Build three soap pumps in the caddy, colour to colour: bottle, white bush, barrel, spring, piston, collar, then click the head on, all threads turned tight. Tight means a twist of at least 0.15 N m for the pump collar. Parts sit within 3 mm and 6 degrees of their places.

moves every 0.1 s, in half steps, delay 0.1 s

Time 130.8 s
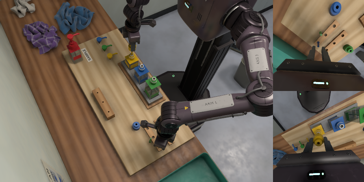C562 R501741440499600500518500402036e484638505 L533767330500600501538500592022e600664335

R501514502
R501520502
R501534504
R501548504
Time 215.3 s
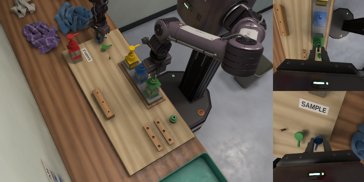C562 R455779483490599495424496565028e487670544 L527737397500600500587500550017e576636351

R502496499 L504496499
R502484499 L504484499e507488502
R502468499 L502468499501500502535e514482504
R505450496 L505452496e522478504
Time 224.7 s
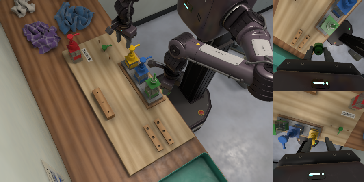C562 R488739445496600498423498563046e483642516 L538733382500600500537500593036e595640341

R448560554497500505500 L475430533500466500500e481446531
R448568554497500505500e494550546 L477452533502468499500e477462526
R445574553497500505500e494572554 L479474532502468499500e473468527
R444576555497500505500e498576555 L475490533500466500500e464476526
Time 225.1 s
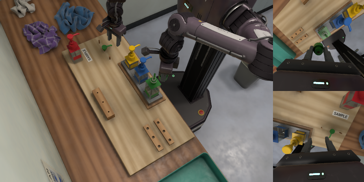C562 R477751455494600497423498563046e482649524 L533721388500600500515500599036e592632347

R450570554497500505500e505566549 L475506535500466500500e458492520
R458558545497500505500e507548536 L479518532501468502500e457506511
R472544530 L486526521501476502500e463512508
R486530515499502503500 L493528511501486502500e469518501
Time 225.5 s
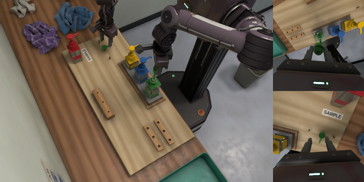C562 R465767467491599495423497563046e483663535 L528721396500600500490500599036e584629351

R495518506 L497524505500492500500e477522495
R501508502 L501514502
R502502499
R503500501 L504500501
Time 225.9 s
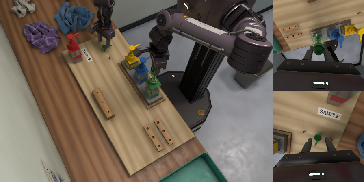C562 R463772469490599494423496564046e483666536 L526726397501600500482500598036e579632351

hold
hold
hold
hold
hold
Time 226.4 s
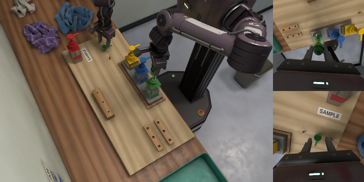C562 R463772469490599494423496564046e483666536 L526727398501600500483500598036e579632351

R503498497 L506498498
hold
R503498497
L504500499
hold
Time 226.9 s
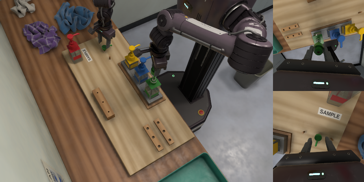C562 R463772469490599494423496564046e483666536 L526726397500600500483500598036e580632351

hold
L502498499
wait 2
L502504499501500502500
L504508499
L504512499
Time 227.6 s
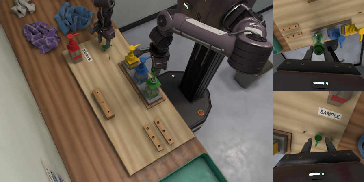C562 R463772468490599494423496564046e483666536 L526727397500600500483500598036e580633351

L502514499
L503518501
L503522501
L502534499
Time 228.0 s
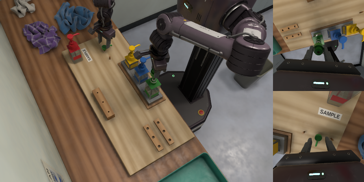C562 R463772468490599494423496564046e483666536 L526730397500600501483499598036e579634350

L504546499
L504550499
L503546501e479520500
L503534501e484512503
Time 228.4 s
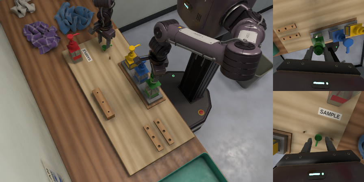C562 R463772468490599494423496564046e483666536 L526740397500600501483500598036e575639349

L502518499
L504508499
hold
hold
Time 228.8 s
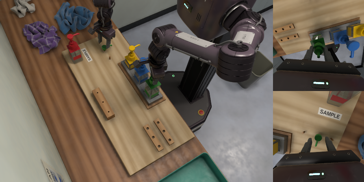C562 R463772469490599494423496564046e483666536 L526744397500600500483500598036e573641349

hold
L502502499500546500500
L502502499500592500500e496486508
L502502499500608500500
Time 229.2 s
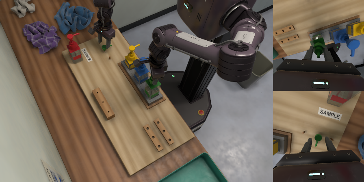C562 R463772468490599494423496564046e483666536 L526744397500600500496500600036e573640350

L504504499500612500500e495482512
L504504499500612500500
L504502499500612500500e495480516
L502502499500612500500
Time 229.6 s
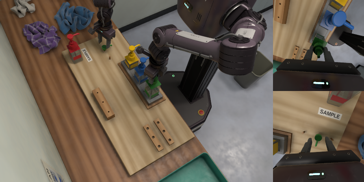C562 R463772469490599494423496564046e483666536 L526745397500600501571500571036e573636352

L502502499499612503500e497498503
L504504499499612503500
L504504499501612502500
L502502499501612502500e497506499
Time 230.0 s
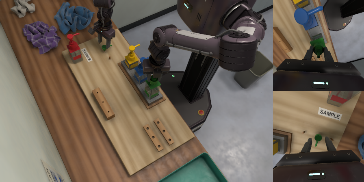C562 R463772468490599494423496564046e483666536 L526745397500600501600500495036e572634354

L503502501499612503500
L503502501501612502500e497506499
L503502501501612502500e499508496
L503502501501612502500
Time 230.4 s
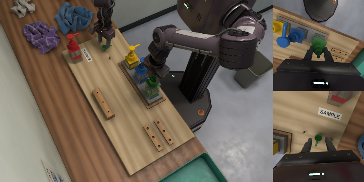C562 R463772469490599494423496564046e483666536 L526745397500600500563500423036e572634354

L503502501501612502500e499506496
L503502501501612502500
L503502501501612502500
L503502501503612501500e501506496
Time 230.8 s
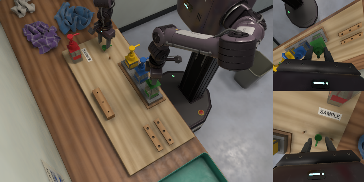C562 R463772468490599494423496564046e483666536 L526745397500600500475500403036e572633355

L503502501501612502500
L503502501501612502500e499506496
L503502501503612501500e499508496
L503502501500612500500
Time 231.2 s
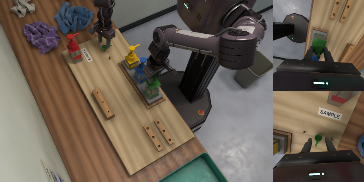C562 R463772468490599494423496564046e483666536 L526745397500600500416500445036e572634354

L504502501501606502511e499508496
L504502501500566500500
L502502499500524500500
hold
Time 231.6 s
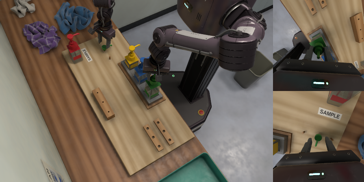C562 R463772469490599494423496564046e483666536 L526745397500600500401500511036e572634354

hold
hold
L504498501500492500500
L504498501502454499500
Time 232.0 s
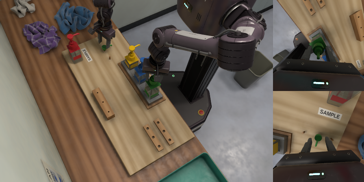C562 R463772468490599494423496564046e483666536 L526745397500600500401500513047e572634354

L503500501502412499500
L502500499500394500500
L504500499500390500500
L502498499500390500500
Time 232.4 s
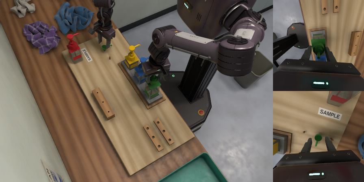C562 R463772468490599494423496564046e483666536 L526745397500600501409500460047e572638351

L502498499500390500500e500518492
L502500499500388500500
L503500501500390500500
L504500501500390500500
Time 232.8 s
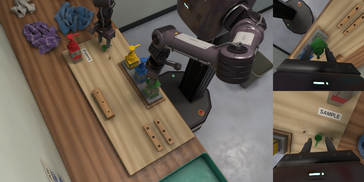C562 R463772469490599494423496564046e483666536 L526746397500600501479501402047e573644348

L504498499500390500500e500516494
L502498499502390499500
L502500499502390499500
L503500501500388500500e495516497
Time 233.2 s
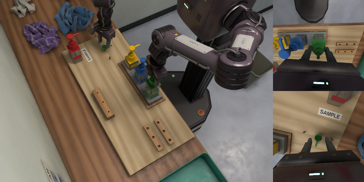C562 R463772468490599494423496564046e483666536 L526745397500600501550501413047e573647347

L504500499499388498500
L503498501500390500500e497508499
L502498499500390500500e497494505
L502498499500390500500
